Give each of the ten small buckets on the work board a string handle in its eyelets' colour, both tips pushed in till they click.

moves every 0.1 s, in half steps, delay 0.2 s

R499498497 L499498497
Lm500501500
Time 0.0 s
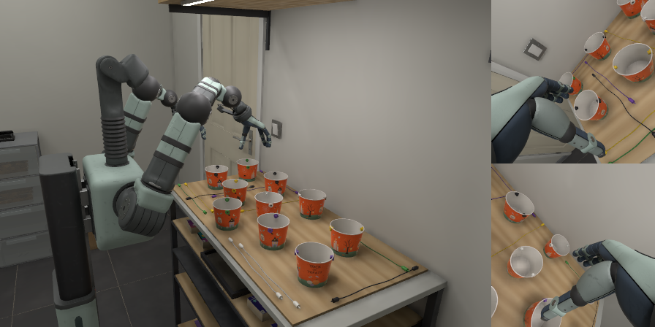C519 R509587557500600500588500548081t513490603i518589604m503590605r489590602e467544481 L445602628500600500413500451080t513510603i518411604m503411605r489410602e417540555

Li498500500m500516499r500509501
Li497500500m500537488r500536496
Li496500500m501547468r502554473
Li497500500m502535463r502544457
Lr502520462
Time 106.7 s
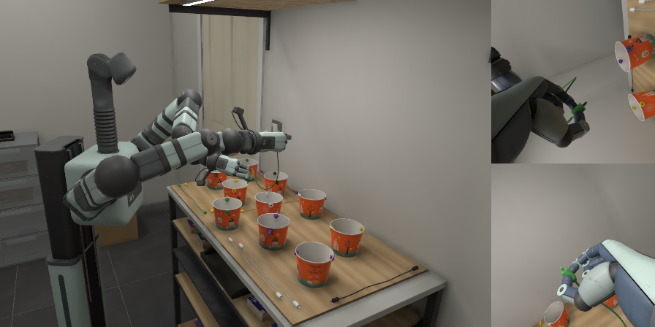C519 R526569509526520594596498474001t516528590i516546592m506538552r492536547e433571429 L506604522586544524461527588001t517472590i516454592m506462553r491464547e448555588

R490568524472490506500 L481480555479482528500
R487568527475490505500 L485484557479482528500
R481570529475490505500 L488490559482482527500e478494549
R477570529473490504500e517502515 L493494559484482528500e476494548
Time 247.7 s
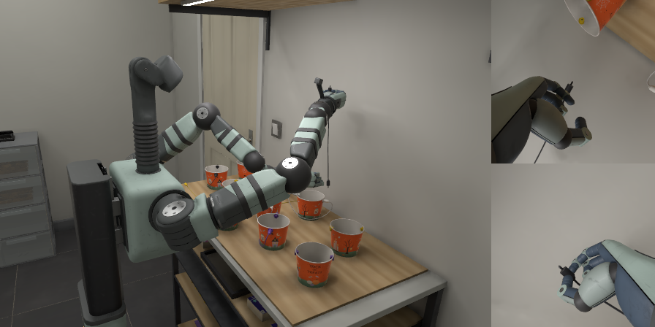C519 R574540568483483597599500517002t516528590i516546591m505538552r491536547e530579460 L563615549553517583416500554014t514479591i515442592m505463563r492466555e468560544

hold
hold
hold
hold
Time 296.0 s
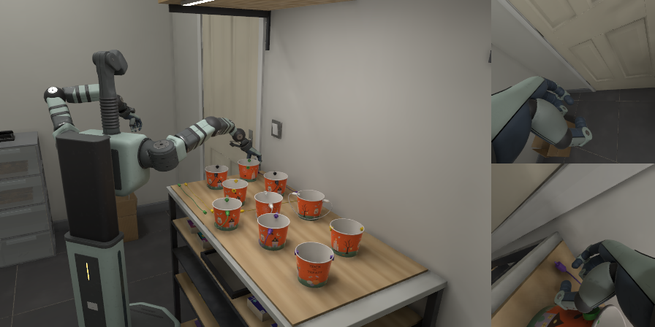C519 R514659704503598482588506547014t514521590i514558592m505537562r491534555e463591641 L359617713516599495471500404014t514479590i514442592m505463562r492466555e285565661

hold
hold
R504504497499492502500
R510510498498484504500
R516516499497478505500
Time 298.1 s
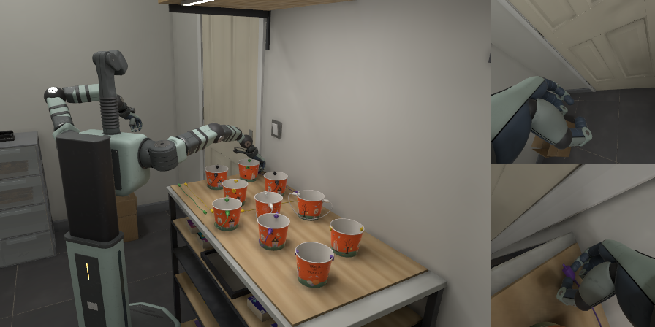C519 R520668705503598479574512566006t514526590i515552592m505537562r491534555e466598640 L359617713516599495471500404014t514479590i514442592m505463562r492466555e285565661

Ri500497500
Rt500502498i500497498
Rt501506496i501493495m500500497r500500498
Rt501510494i502490493
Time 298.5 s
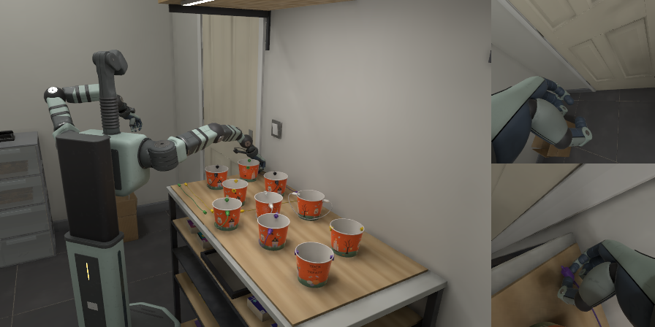C519 R520668705503598479574512566002t514527591i515548593m505537562r491534555e466598640 L359617713516599495471500404014t514479590i514442592m505463562r492466555e285565661

Rr500500497
R497488496t501511495i502489494m500500497
R496472500r500500498 L501498498502500501500
R489446508m500500497r500500498 L509496500507504504500
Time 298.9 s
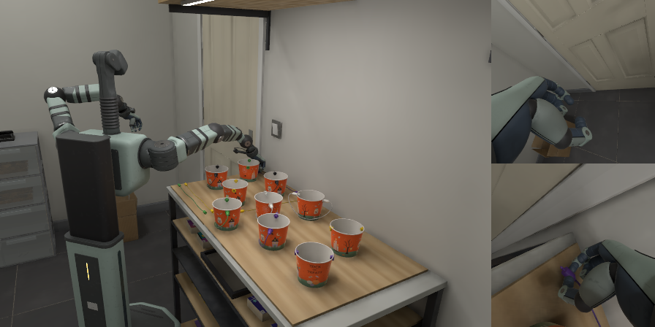C519 R520668705503598479574512566001t514528589i517547591m505537559r491534553e466598640 L359617713516599495471500404014t514479590i514442592m505463562r492466555e285565661

R481424515i501489493m500500497r500500498 L520496501514508507500
R478402518 L531496505523512512500
R478392516502500501500t502511495m500500498r500501498e460490522 L538496505528516516500
R477388511511500510500e477472506 L540496505529516519500
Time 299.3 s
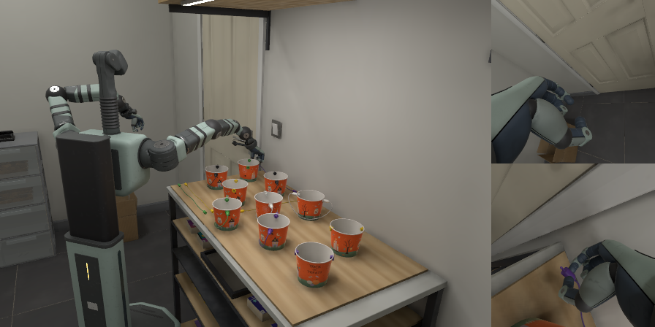C519 R517656708503598479574512566001t514528590i516547592m505537555r491534550e464594642 L362616714513599502467506406014t514479590i514442592m505463562r492466555e287564661

R472392506520500519500e500450487 L541498503529516519500
R465394503524500523500m500501499r500501498e508438475 L542498501529516519500
R454400506526500524500e503446477 L540498500528516521500
R445404512526498524500e498456481 L538500501527516522500
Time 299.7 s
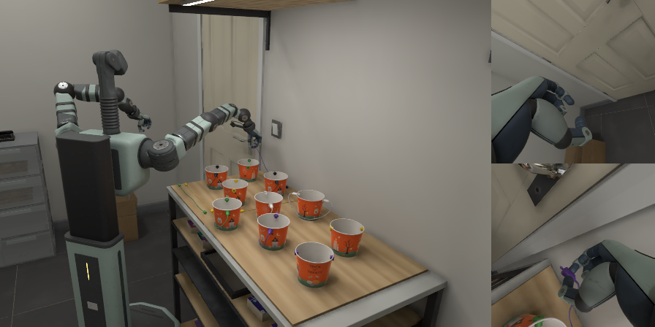C519 R512633711494599488573512568001t514528590i515547592m505537554r491535549e459587642 L370616716500598522454519413014t514479590i514442592m505463562r492466555e296559662

R441408520526498524500 L537502503527516522500
R441410524525500526500 L539504502527516522500
R441410528525500526500 L540502500527516522500
R443412534524498523500 L538504499526514524500
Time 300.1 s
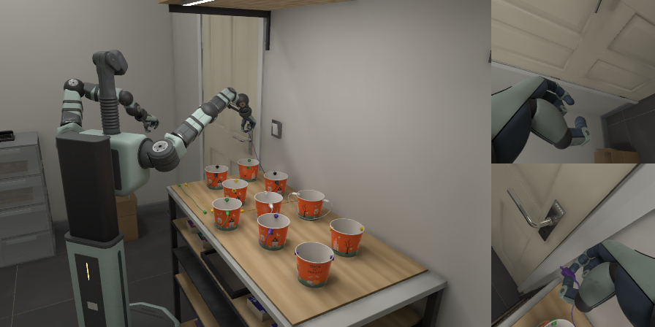C519 R500612716476597507570512571002t514528590i515547592m505538553r491535547e459576637 L378616717488591541441527424014t514479590i514442592m505463562r492466555e307556663

R442416540524498523500 L538504499526514524500
R435428548526500524500 L540504500526516524500
R425442552526500524500 L542504501526516524500
R413460548526498524500e492484494 L542504501523516525500
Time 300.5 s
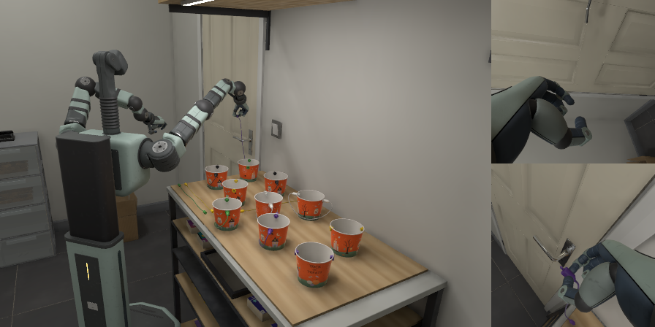C519 R488594725460589523567512573002t514528590i515547592m505538553r491535547e455572638 L387616718479578559428528436014t514479590i514442592m505463562r492466555e320553663

R403478541526498524500e519470471 L542504501523514525500
R394482532526500524500e542478461 L544502502526514524500
R391482526526500524500 L547502501526516524500
R391474521527498522500 L547502504523516525500
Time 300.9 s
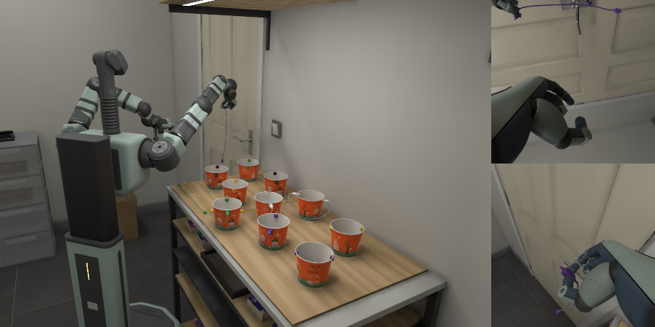C519 R469586736445574537565510576002t514528590i515547592m505538553r491535547e454569637 L396617720473562574417524450014t514479590i514442592m505463562r492466555e333553662

R392466519527498522500 L548502506523516525500e547518499
R398450516526498524500 L547502508524516523500
R405436511525498526500 L550500507524518523500
R419422506526498524500 L554496509524518523500
